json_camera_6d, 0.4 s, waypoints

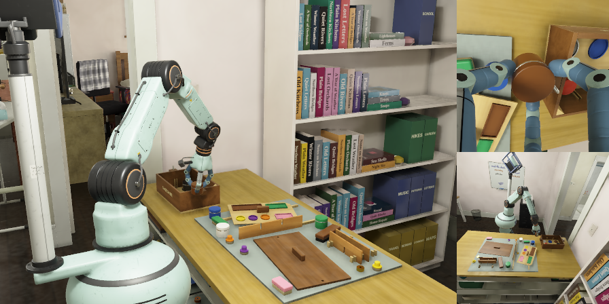R -123 133 1865, -18 87 46, -5 -47 88, 42, tips 0 -30 146, 25 14 146, -24 14 146. Base. Camera 1586, -1 -96 -28
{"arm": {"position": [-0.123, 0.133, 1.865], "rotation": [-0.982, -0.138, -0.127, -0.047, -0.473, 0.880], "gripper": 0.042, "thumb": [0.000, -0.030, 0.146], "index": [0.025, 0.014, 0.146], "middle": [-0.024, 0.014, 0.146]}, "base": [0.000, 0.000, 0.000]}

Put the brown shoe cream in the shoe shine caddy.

{"arm": {"position": [-0.194, 0.083, 1.981], "rotation": [-0.982, -0.171, -0.075, 0.018, -0.486, 0.874], "gripper": 0.027, "thumb": [0.000, -0.017, 0.142], "index": [0.009, 0.004, 0.139], "middle": [-0.009, 0.005, 0.139]}, "base": [0.000, 0.000, 0.000]}
